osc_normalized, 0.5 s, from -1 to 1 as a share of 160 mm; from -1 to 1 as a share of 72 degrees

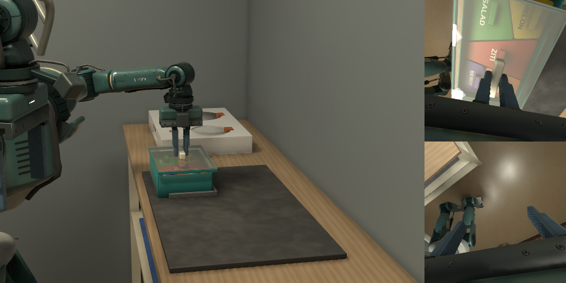R 290 -442 334, 0 0 -100, 0 -100 0, 110. L 317 477 115, 0 0 -100, 94 34 0, 15. Base. Camera 643 -1170 603, -14 95 -26, 99 15 0

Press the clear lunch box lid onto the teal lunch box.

[0.000, 0.000, 0.000, 0.000, 0.000, 0.000, -1.00, -0.051, 0.134, 0.000, -0.002, 0.001, -0.005, 1.00, 0.000, 0.000, 0.000]
